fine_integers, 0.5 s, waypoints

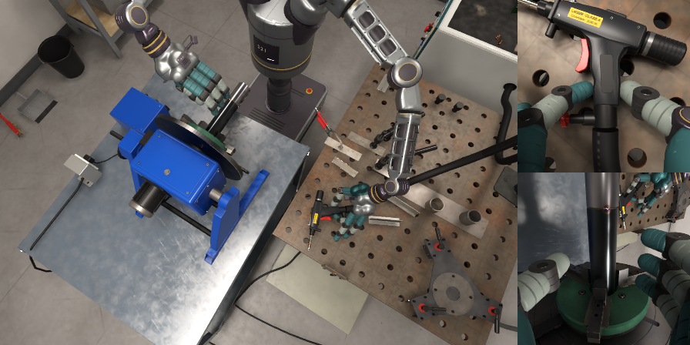R 689 83 1343, -1 58 -82, 0 82 58, 98, tips 0 -64 232, 37 62 234, 0 62 234, -37 62 234. L 648 705 784, 38 -40 -83, -78 -62 -6, 35, tips 0 36 231, 37 -139 226, 0 -27 234, -37 -124 232. Camera 1091 592 2332, -25 -20 -95, -53 85 -4
68885,8342,134307,74,-29847,-9506,9781,0,-6425,23182,3685,6187,23443,0,6187,23443,-3685,6186,23443,64793,70497,78449,25326,-12574,8104,3457,0,3631,23097,3685,-13868,22632,0,-2656,23420,-3685,-12418,23209

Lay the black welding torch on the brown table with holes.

68908,8435,134221,61,-29907,-9389,9861,0,-6472,23186,3685,6221,23447,0,6221,23447,-3685,6222,23447,64688,70462,78075,25404,-12650,7985,6106,0,4942,23205,3685,-15267,21633,0,-4507,23427,-3685,-14223,22206
